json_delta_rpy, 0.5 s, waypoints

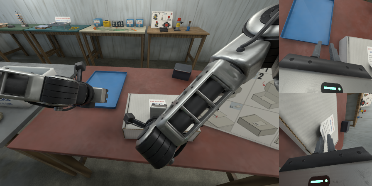R 370 -60 108, 79 -19 -59, 60 1 80, 12. L 431 186 137, 69 -3 -72, -6 -100 -2, 26. Base. Head 3 42. Camera 123 5 441, 74 4 -67, 6 -100 0

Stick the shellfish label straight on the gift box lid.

{"right": {"position": {"x": -12.4, "y": 4.1, "z": 16.3}, "grip": 0.15}, "left": {"position": {"x": 0.1, "y": -0.1, "z": 0.3}}, "base": {"forward": -0.1, "left": 0.0, "turn_left": 0.0}}
